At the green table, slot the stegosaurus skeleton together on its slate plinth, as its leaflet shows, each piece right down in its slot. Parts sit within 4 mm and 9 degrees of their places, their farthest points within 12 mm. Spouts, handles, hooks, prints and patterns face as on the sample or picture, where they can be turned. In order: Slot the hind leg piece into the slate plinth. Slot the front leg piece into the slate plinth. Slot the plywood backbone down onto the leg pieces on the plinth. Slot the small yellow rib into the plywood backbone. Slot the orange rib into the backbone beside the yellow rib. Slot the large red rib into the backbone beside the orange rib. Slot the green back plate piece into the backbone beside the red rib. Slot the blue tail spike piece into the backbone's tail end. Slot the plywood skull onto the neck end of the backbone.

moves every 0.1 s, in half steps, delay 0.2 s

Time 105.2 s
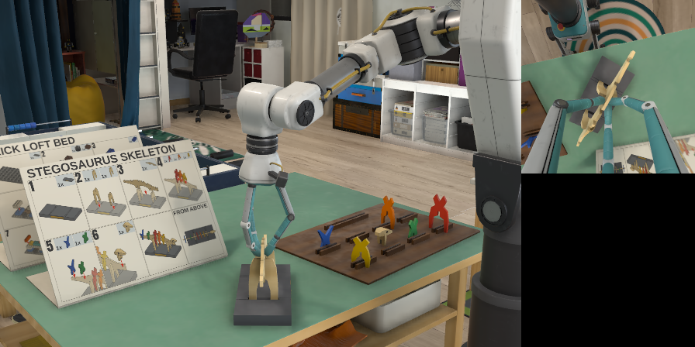C515 R503621553497600503400497505005t500486699i506503698m495503699e577522597

R498428499t500490500i509506501e512448521
R499418502t500495501i507505502m492505501e514440522
R498418499t500501500i503502501
R498430499m499501500
R498446499t500502500
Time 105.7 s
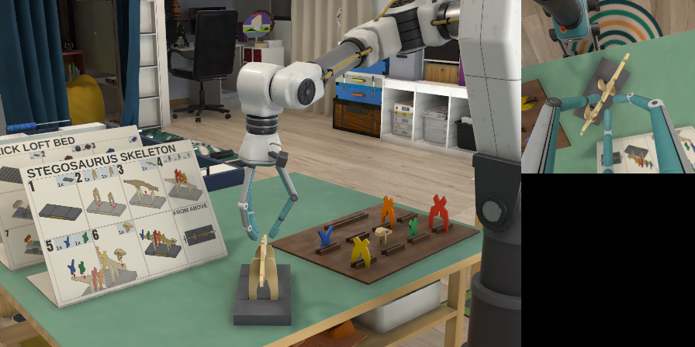C515 R503609553496600503400496505028t500477699i516509699m484509699e578516599

R497470500
hold
hold
hold
hold
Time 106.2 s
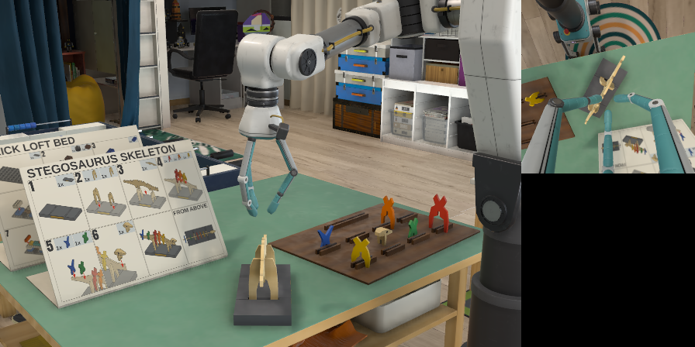C515 R503598553497600503400496505027t500480699i517510699m483510699e578509600

R497504498
R495506494497502500500
R494508488496502502500
R490510483492504504500e520522514
R487510476490506507500e523532516
R485512470486508510500e527544517
R483512466483510513500e530552517
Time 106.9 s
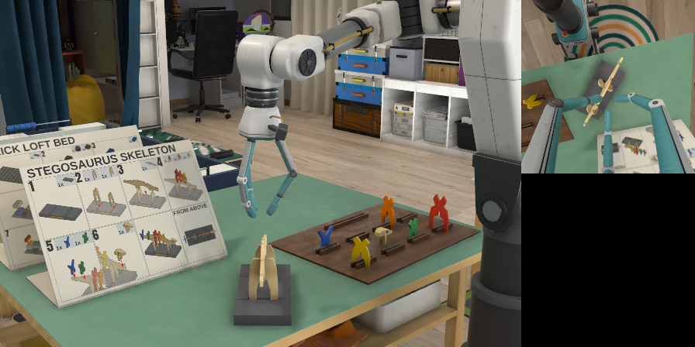C515 R502599551496600501400496506027t500480699i517510699m483510699e578511600

R479512460481512516500e534562514
R479512458478514516500e538574512
R478510455476516517500e542580510
R477508457473520517500e549590508
R473504459470524521500e554594504
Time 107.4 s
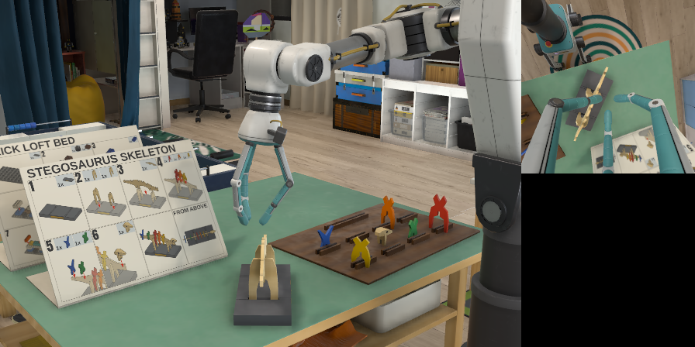C515 R499600542486598490402488515027t500480699i517510699m483510699e582522601

R475502463469528522500e563606498
R475500470468530521500e569608493
R477498477467534523500e574612486
R479496488465538522500e581612479
R484496498465542522500e590612474
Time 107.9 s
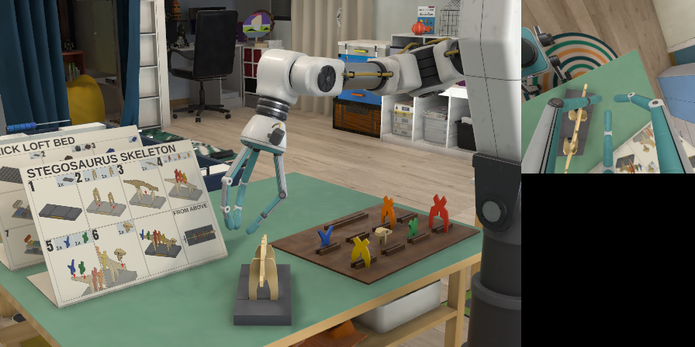C515 R493600533469591473408479535027t500480699i517510699m483510699e591543600

R488498513463546520500e597612464
R494502525464548519500e603610456
R503506541466550517500e610606449
R512510553467552516500e616600441
R523516563470556515500e621594434
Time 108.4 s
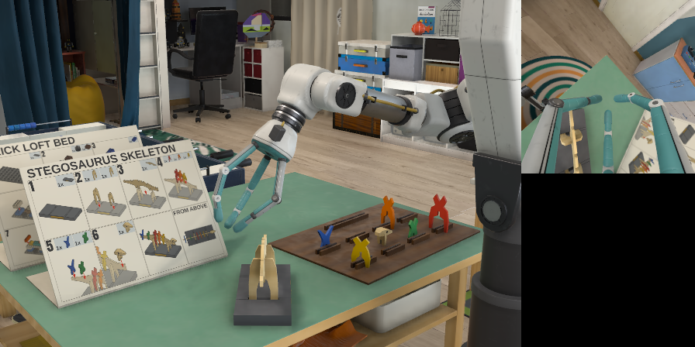C515 R489598532447577464427480565027t500480699i517510699m483510699e607566593

R534522573471558513500e626584428
R546528580473558510500e629576423
R559534586476558510500e633564418
R571540590478558506500e635554415
R584544589481556506500e634542412
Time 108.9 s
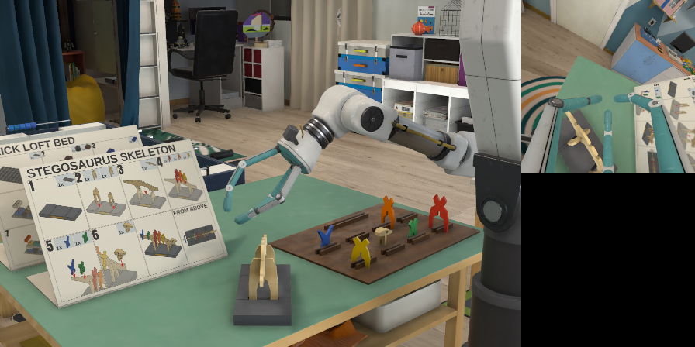C515 R493599546427563474460492591027t500480699i517510699m483510699e629585578

R592544588485554504500e632530412
R602546585489554502500e632518412
R608544580492552501500
R614542574494548498500
R617538567497544498500
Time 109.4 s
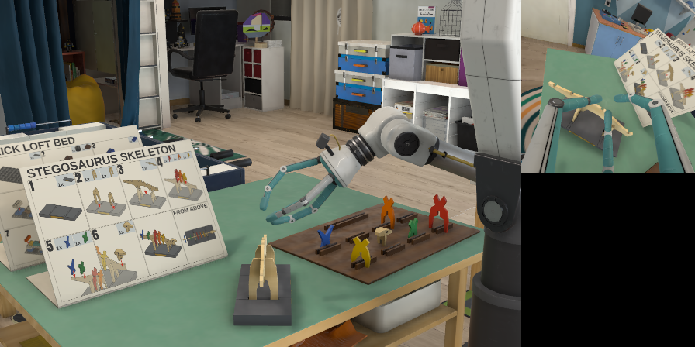C515 R510607566418558496499505600027t500480699i517510699m483510699e654594560

R616532558500540497500e614482427
R613528551500538497500e609474430
R611522545502534497500e603468438
R604518540503532495500e595464440
R597514533505528496500e588462445
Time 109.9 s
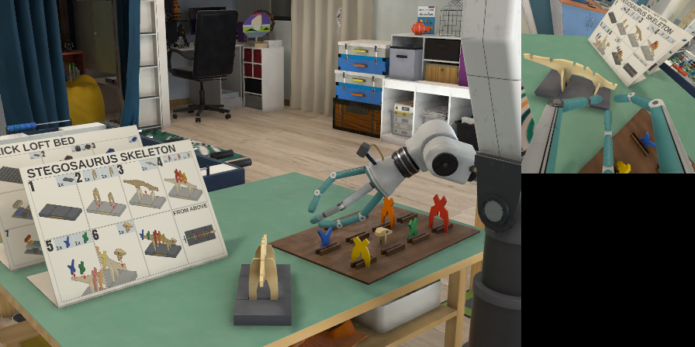C515 R536614581421559520530508595027t500480699i517510699m483510699e675593544

R586508527505524496500e579460451
R578506521505520496500e573460456
R568502519505516496500e566460463
R558502515505514496500e559464469
R549500510505512496500e551466473
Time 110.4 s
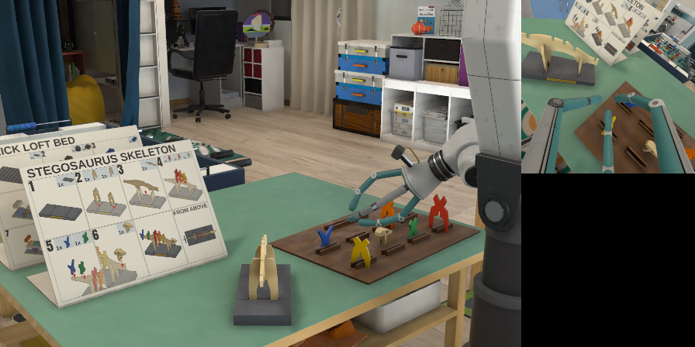C515 R557616589428560536548504588027t500480699i517510699m483510699e690587533

R540500509503510495500
R530500507502508497500
R518502506
R508502503
hold
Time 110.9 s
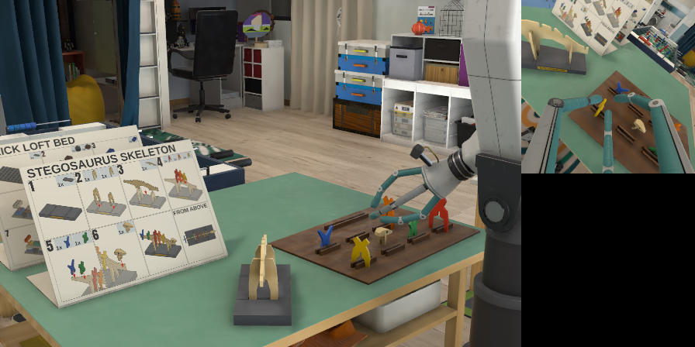C515 R568616592433560544555501583027t500480699i517510699m483510699e698582528

hold
hold
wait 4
R492518504
R486536510
R478560514e497502498
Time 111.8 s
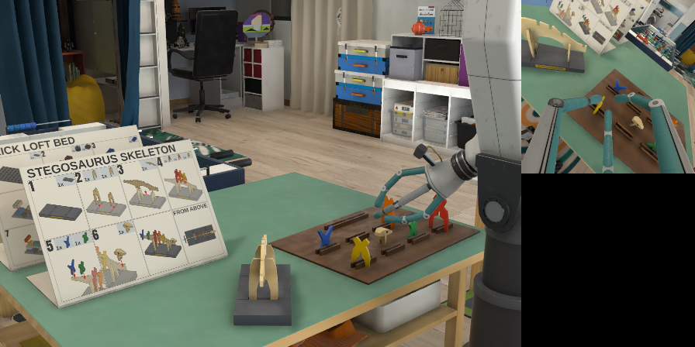C515 R569616593434560545556500583027t500480699i517510699m483510699e698582527

R473574517e490508497
R472580519e485510497
R472578519e482512494
R476568517e485508497
R479554512e490506497
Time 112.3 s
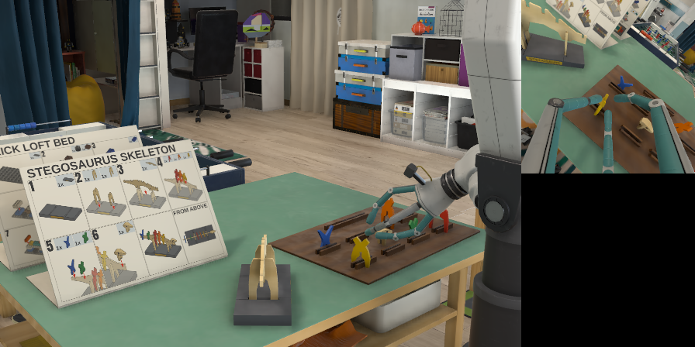C515 R565630596434560545556500583027t500480699i517510699m483510699e693586526

R487536508
hold
R496508502
hold
hold
